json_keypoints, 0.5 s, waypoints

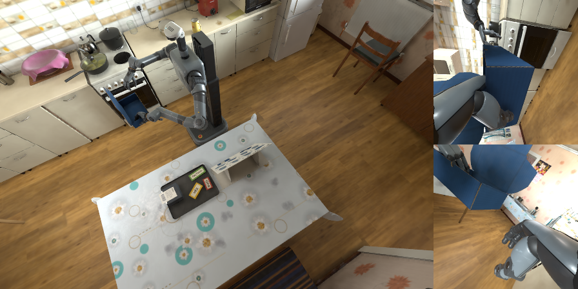R 515 -301 168, 21 10 -97, 88 41 23, 46, tips 16 16 124, 26 78 125, 6 78 124, -15 79 121. L 593 101 165, 73 -9 -68, -1 99 -15, 3, tips 17 -33 123, 24 -53 125, 6 -53 124, -13 -52 120. Base. Camera 416 1188 1403, -18 -41 -89, -85 52 -7
{"right": {"points": [489.5, -312.4, 284.7, 485.4, -314.2, 160.3, 543.9, -286.9, 175.6], "thumb": [16.3, 15.5, 124.2], "index": [26.4, 78.2, 124.6], "middle": [5.6, 78.4, 124.2], "ring": [-15.4, 78.5, 121.2]}, "left": {"points": [506.0, 112.2, 246.5, 593.1, 112.5, 163.0, 593.4, 89.3, 166.6], "thumb": [16.7, -32.9, 123.0], "index": [24.0, -52.7, 125.3], "middle": [5.6, -52.9, 123.8], "ring": [-13.1, -52.4, 120.4]}, "base": [0.0, 0.0, 0.000]}

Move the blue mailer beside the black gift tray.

{"right": {"points": [490.6, -312.2, 284.1, 486.4, -314.0, 159.7, 544.8, -286.7, 175.0], "thumb": [16.4, 15.4, 124.1], "index": [26.6, 78.2, 124.4], "ring": [-15.2, 78.7, 121.2]}, "left": {"points": [507.0, 112.6, 245.9, 593.9, 110.9, 162.7, 594.2, 91.1, 165.8], "thumb": [20.6, -63.1, 109.7], "index": [23.0, -35.7, 117.9], "middle": [5.6, -45.5, 119.8], "ring": [-13.1, -47.0, 118.1]}, "base": [157.1, 1.1, 0.015]}
